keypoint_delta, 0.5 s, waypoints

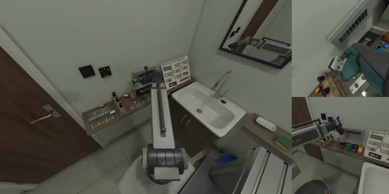R -86 528 700, -90 44 -1, 21 46 86, 20, tips 15 18 122, 16 72 123, 7 33 70, -8 29 64, -17 31 56. Base. Camera 770, 0 72 69, 100 0 0

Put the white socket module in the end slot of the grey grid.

R532536479491435598490437555t501521495i502480496m500500501r500500499l501500501 B500500500
